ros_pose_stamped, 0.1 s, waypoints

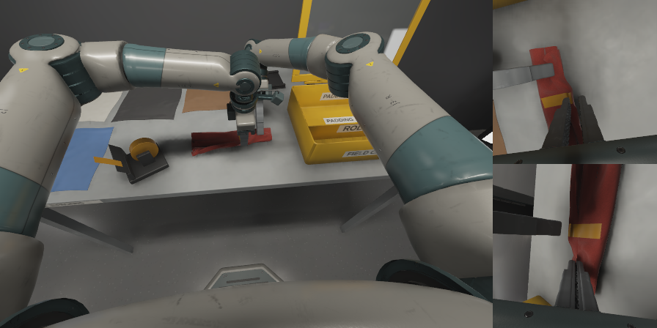R 621 -107 884, -64 0 -77, 77 -1 -64, 2. L 570 -43 905, 18 0 -98, -98 0 -18, 16. Base. Head -6 54. Camera 129 -7 1383, 58 -6 -82, -10 -100 0
right_pose: {position: {x: 0.6210, y: -0.1067, z: 0.8838}, orientation: {x: -0.668, y: -0.662, z: 0.241, w: 0.242}}
right_gripper: {position: 0.0016}
left_pose: {position: {x: 0.5701, y: -0.0426, z: 0.9053}, orientation: {x: -0.705, y: 0.704, z: -0.064, w: 0.061}}
left_gripper: {position: 0.0161}
base: {forward: 0.0000, left: 0.0000, turn_left: 0.000}
head: {pan: -0.099, tilt: 0.949}

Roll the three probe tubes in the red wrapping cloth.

right_pose: {position: {x: 0.6209, y: -0.1058, z: 0.8839}, orientation: {x: -0.667, y: -0.663, z: 0.241, w: 0.239}}
right_gripper: {position: 0.0000}
left_pose: {position: {x: 0.5786, y: -0.0417, z: 0.9033}, orientation: {x: -0.705, y: 0.704, z: -0.062, w: 0.060}}
left_gripper: {position: 0.0184}
base: {forward: -0.0002, left: 0.0001, turn_left: 0.000}
